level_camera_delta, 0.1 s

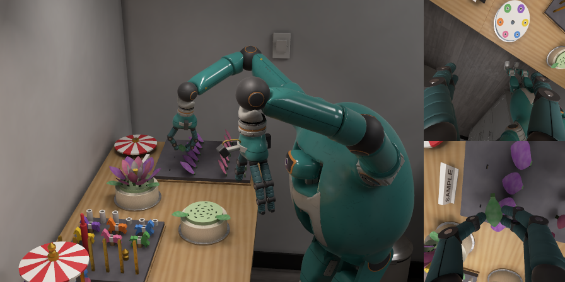R -128 1032 2019, -12 99 10, 98 10 17, 25, tips 0 -23 145, 12 20 146, -12 18 146. L 79 708 1163, 1 100 -1, -36 1 93, 126, tips 0 75 145, 12 -74 147, -12 -74 147. Base. Camera 1148, -1 45 89, 100 2 0

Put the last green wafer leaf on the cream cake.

R514498453507451494485t500504499i500496499m500497499 L500500500 B500500500
